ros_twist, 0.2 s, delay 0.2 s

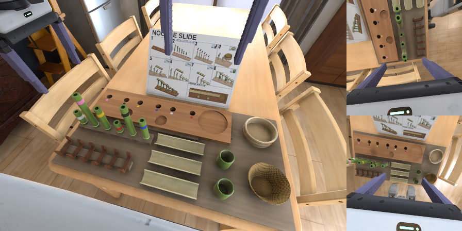R 439 32 1114, 0 0 -100, 0 -100 0, 128. L 423 424 1004, 0 0 -100, -100 2 0, 128. Base. Head 14 52. Camera 143 18 1279, 60 15 -79, 24 -97 0

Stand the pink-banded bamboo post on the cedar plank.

right_twist: {linear: {x: -0.016, y: -0.143, z: -0.020}, angular: {x: 0.00, y: 0.00, z: 0.00}}
right_gripper: {position: 0.128}
left_twist: {linear: {x: 0.000, y: 0.000, z: -0.090}, angular: {x: 0.00, y: 0.00, z: 0.00}}
left_gripper: {position: 0.088}
cmd_vel: {linear: {x: 0.000, y: 0.000}, angular: {z: 0.00}}
head: {pan: 0.00, tilt: 0.00}
